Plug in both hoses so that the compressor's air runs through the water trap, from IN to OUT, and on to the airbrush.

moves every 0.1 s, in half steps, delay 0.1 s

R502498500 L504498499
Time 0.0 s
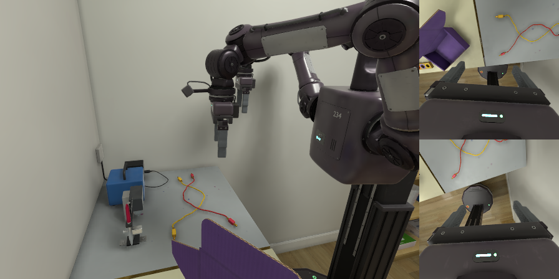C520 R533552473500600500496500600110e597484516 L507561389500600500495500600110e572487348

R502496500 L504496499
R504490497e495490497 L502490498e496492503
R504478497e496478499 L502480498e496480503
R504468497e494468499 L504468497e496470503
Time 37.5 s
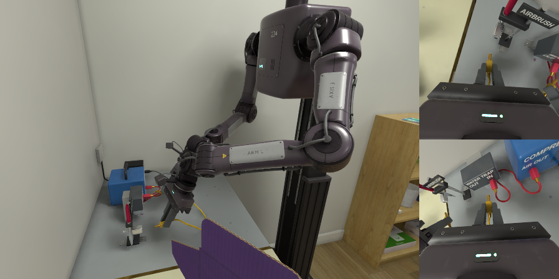C520 R457623426444575466491535593013e545563513 L465626389457590491457489590013e564547359

R482526466484474488500 L486498496504528502500
R488520484490482490500 L492498500504518502500
L498498502
L500498502500502500500
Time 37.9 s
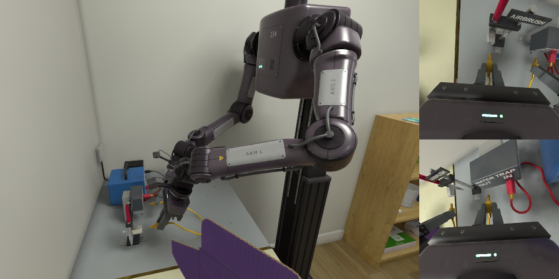C520 R453629419457575450478544587013e539561507 L462627388456590503475485596013e563544356

hold
hold
R500500502
hold
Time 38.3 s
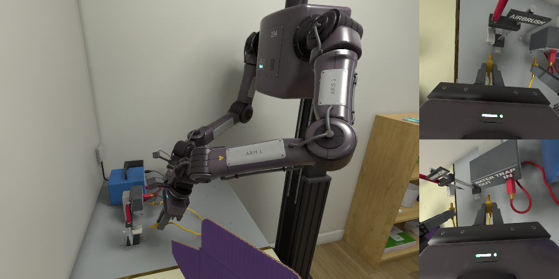C520 R453629419457576450478544587013e539561507 L462627388456590503476485596013e563544356

hold
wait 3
R502498504
L502498504
hold
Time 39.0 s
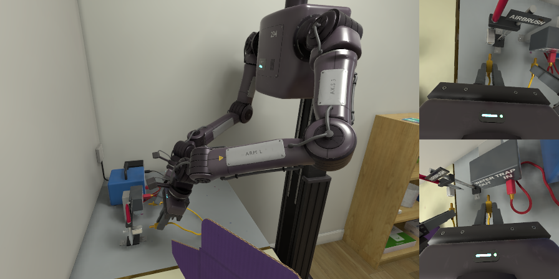C520 R453629419457576450478544587013e539561507 L462627388456590503475485596013e563544356

hold
hold
R498498504 L498498500
R492498504 L494498498
R490498504 L490498496
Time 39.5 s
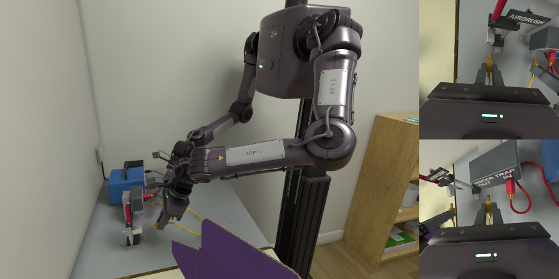C520 R453629419457576450478544587013e539561507 L462627388456590503475485596013e562544356

R490496504 L490498496
R490496502 L490498498
R490498500 L488498498
R488498500 L488498498
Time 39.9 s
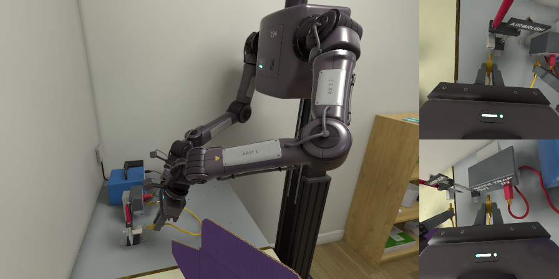C520 R450628420457576450478544587013e537561506 L460627387456590503475485596013e561544357

R486498500 L486498498
R484498498 L484498498
R480498498 L480498496
R474496498 L474496496498500502500
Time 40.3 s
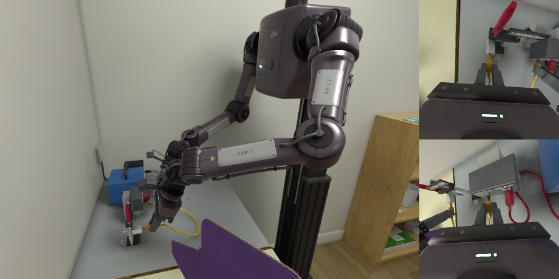C520 R447628419458576450478544587013e534560504 L457627386456590503475485596013e558544358

R468496496498502502500 L470494494498500504500
R464494496498504506500 L464492492500500506500
R454492494 L456490490500498508500
R452492494498504506500 L454490490498498510500
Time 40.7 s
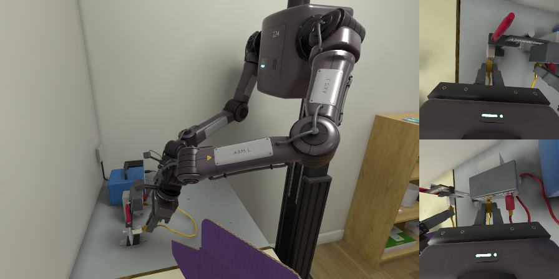C520 R445628418458576450477544587013e531558502 L454627385457590503476486596013e554544360

R452490496 L454488490
R450490494496506508500 L452488490
hold
hold
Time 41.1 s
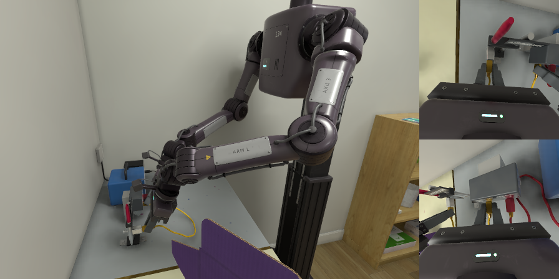C520 R444629418458576451477544587013e529557500 L454627385457590502476486596013e553545361

R454490496
R464492498496504506500 L464490492
R480494500 L480494496500498508500
R498496504498502502500 L498496502500498504500
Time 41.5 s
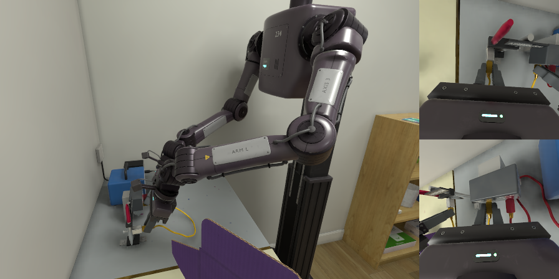C520 R444629418459576450477544587013e529557501 L453627385457590502477486596013e553545361

R514500506500502500500 L514500506502498500500e516496488
R516500508 L516500508
R516500508
L514500508
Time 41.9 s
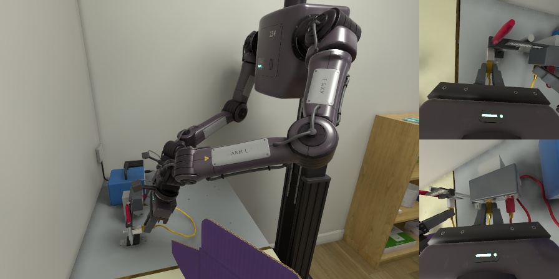C520 R444629418458576450478545587013e532559503 L453627385456590503475485596013e556544358

L514500508500502498500
hold
hold
R506494504500500500500 L506494504500500500500 B500500500
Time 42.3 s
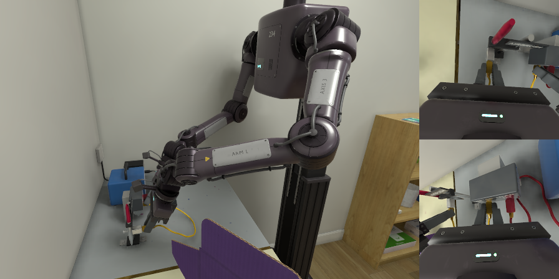C520 R444629418457575450478545587013e533559503 L453627385456590503475485596013e556544358

hold
hold
hold
R504496502 L504496502
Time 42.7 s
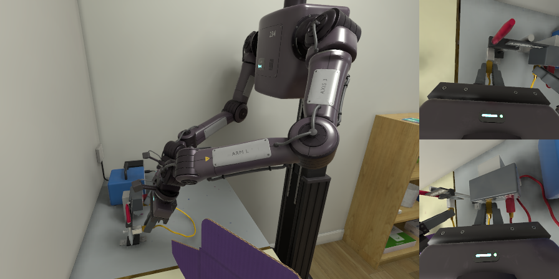C520 R444629418457576450478545587013e533559503 L453627385456590503475485596013e556544358

hold
hold
hold
R502498502 L502498502
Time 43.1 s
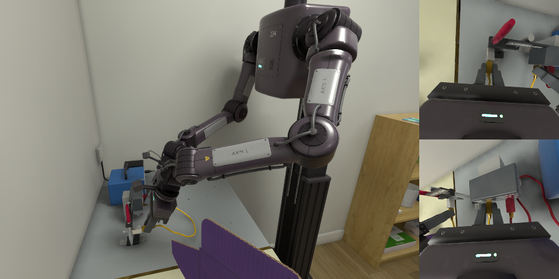C520 R444629418457576450478545587013e532559503 L453627385456590503475485596013e556544359

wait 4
R502498502500500500511 L502498502500500500511
hold
hold
hold
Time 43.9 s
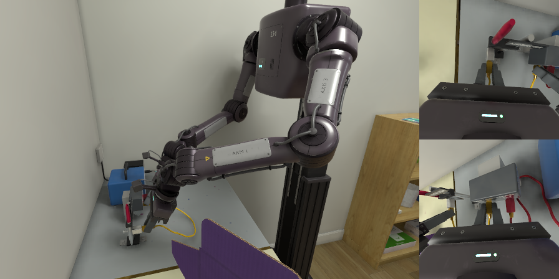C520 R444629418457576450478545587013e532559502 L453627385456590503475485596013e556544359

hold
hold
R508494508 L510490504
R522484518500498498500 L526478506500502498500
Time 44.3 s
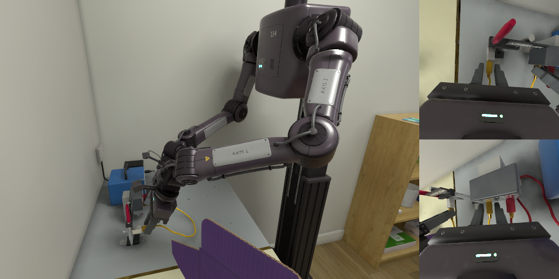C520 R444629418457576450478545587024e532559502 L453627385456590503475485596024e555544359

R536472526 L542462506
R542460532 L552446508
R542456534500500500522 L556440508500500500522
R544460534 L560446508
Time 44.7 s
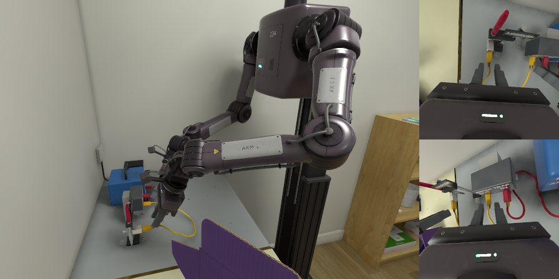C520 R450623422458576450478545587024e539561509 L461619386457590503476485596024e562542354

R540468528 L556458508
R530478520 L542472508
R518488512 L524484506
R508496506 L510494504
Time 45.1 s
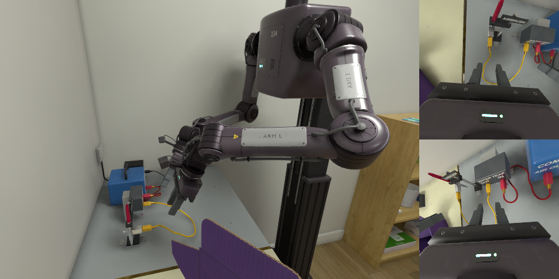C520 R459616428458576450478545587035e548563516 L473610387456590503476485596038e571539348

L502498502
hold
R502498502 L502498502
hold
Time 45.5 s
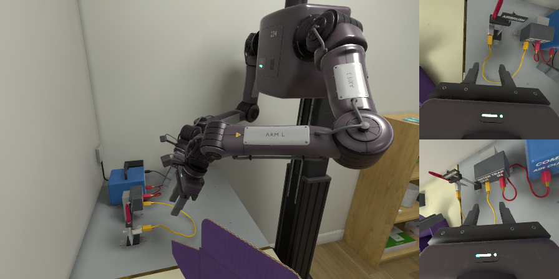C520 R459616429459576450478545587046e548563517 L473609387457590503476485596046e572539348

hold
hold
hold
hold
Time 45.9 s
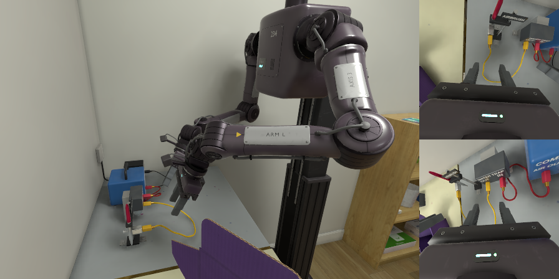C520 R459615429459576450478545587046e549563517 L474609387457590503476485596046e572539348

hold
hold
hold
hold
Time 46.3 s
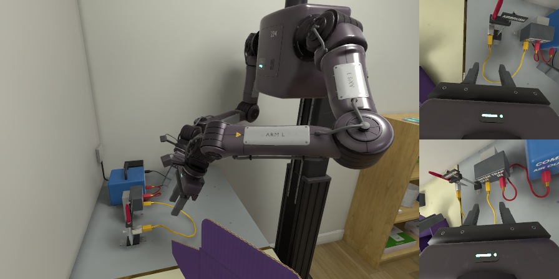C520 R459615429459576450478545587046e549563517 L474609387457590503476485596046e572539348

hold
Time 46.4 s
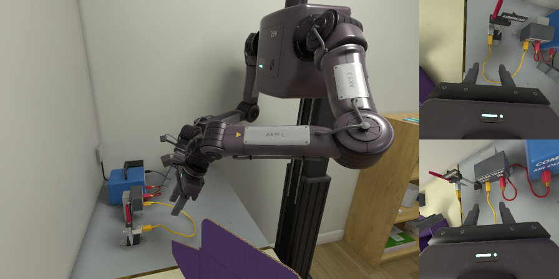C520 R459615429459576450478545587046e549563517 L474609387457590503476485596046e572539348

L502498502
done
